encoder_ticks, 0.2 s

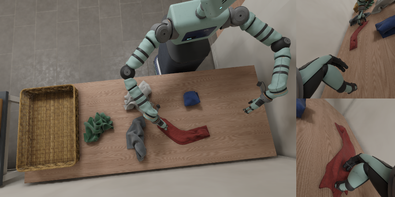R joints 59 69 -63 80 107 -42 -9, 596 -328 15, 2 1 -100, 82 57 3, 42, tips 13 12 105, 18 66 106, 3 67 105. L joints 72 63 -52 83 114 -70 0, 608 226 151, 0 0 -100, -64 77 0, 46, tips 13 -10 105, 18 -69 106, 3 -69 106. Torso joints 211. Base. Camera 620 -420 1186, -19 3 -98, 22 98 -1
2722,2833,1336,2953,3267,1569,1947,42,13,12,105,18,66,106,3,67,105,2870,2765,1451,2992,3347,1249,2052,46,13,-10,105,18,-69,106,3,-69,106,211,0,0,2048

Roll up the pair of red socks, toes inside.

2719,2830,1337,2950,3268,1571,1943,14,14,32,101,17,54,104,3,60,104,2871,2763,1451,2991,3348,1249,2051,46,13,-10,104,18,-69,106,3,-69,105,211,0,0,2048
